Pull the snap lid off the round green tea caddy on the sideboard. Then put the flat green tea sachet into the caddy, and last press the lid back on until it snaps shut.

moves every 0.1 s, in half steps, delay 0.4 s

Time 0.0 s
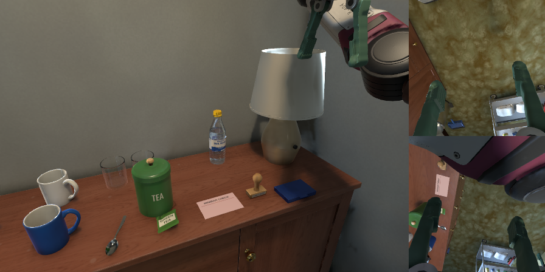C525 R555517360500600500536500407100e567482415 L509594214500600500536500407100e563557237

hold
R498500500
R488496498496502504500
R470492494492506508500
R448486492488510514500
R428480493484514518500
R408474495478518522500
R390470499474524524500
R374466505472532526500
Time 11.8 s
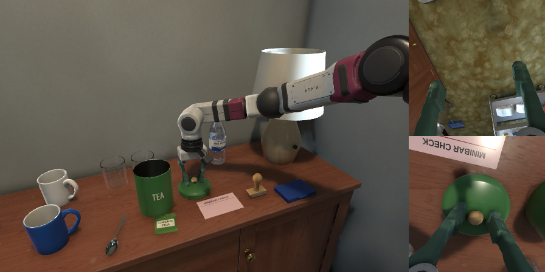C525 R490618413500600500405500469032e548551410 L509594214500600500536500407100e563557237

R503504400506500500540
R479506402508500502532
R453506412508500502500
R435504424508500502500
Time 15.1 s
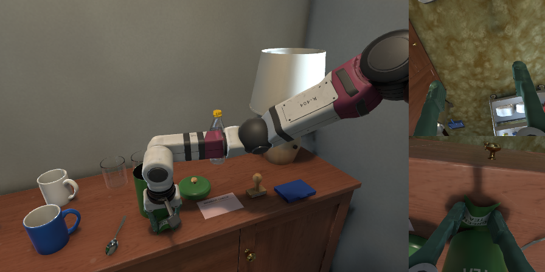C525 R471626372496599517402499480031e531562379 L509594214500600500536500407100e563557237

R500504500500500498490
R502504502500500498490
R500504500500500500490
R500504500500500500490
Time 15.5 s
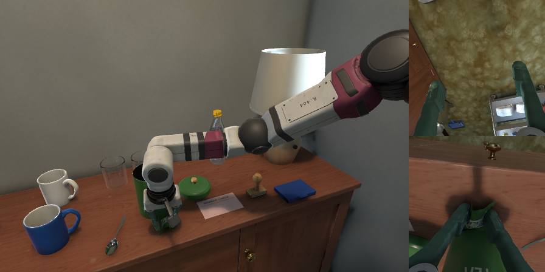C525 R471626372496598517402499479020e531562379 L509594214500600500536500407100e563557237

R502502500500500498492
R502502502500500498494
R500502500500500500494
hold
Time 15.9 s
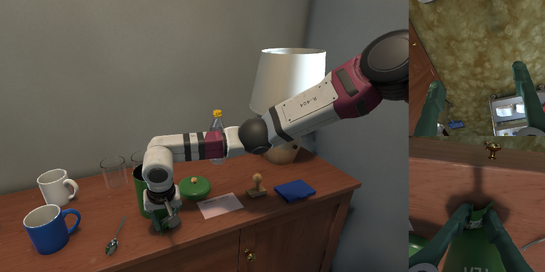C525 R471626372496598517402499479013e531562379 L509594214500600500536500407100e563557237

hold
hold
hold
R500500500500500500490
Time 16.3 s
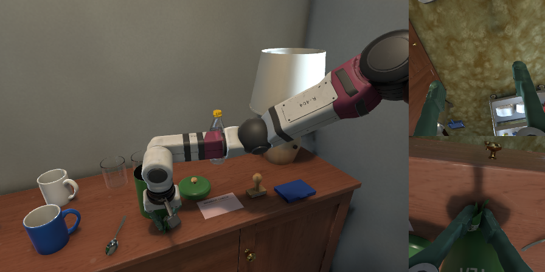C525 R471626372496598517402500479006e531562379 L509594214500600500536500407100e563557237

hold
hold
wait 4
R502502500
hold
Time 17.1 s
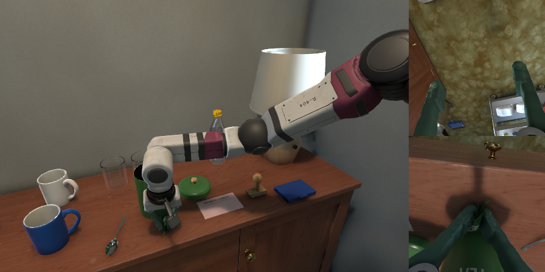C525 R471626372496598517402500479005e531562379 L509594214500600500536500407100e563557237

hold
hold
hold
hold
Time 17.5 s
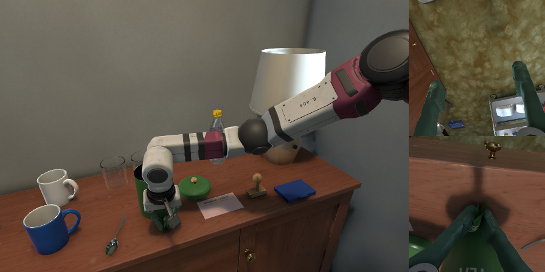C525 R471626372496598517402500479004e531562379 L509594214500600500536500407100e563557236

R500498498
R502488486494500498500
R506472472486500496500
R506444472484502496500
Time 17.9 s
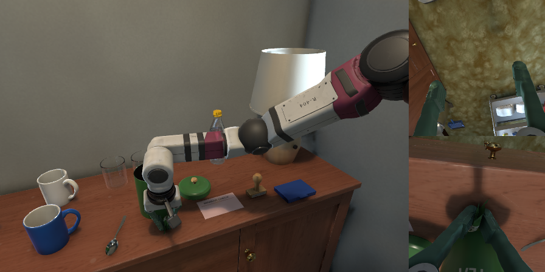C525 R472626372496598517402500479004e531562379 L509594214500600500536500407100e563557237

R504416480486500496500
R502402488486498496500
R502398496486498496500
R500400502490498496500
